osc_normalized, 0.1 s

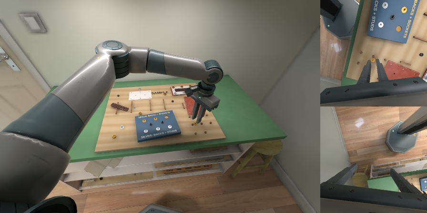R 347 -494 318, 0 0 -100, 0 100 0, 128. L 576 -75 52, -1 0 -100, 71 71 0, 20. Base. Head 12 44. Camera 134 14 543, 70 16 -70, 22 -98 0

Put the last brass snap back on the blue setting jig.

[0.000, 0.000, 0.000, 0.000, 0.000, 0.000, -1.00, 0.000, 0.000, 0.000, 0.000, 0.000, 0.000, 0.69, 0.000, 0.000, 0.000, 0.000, 0.000]
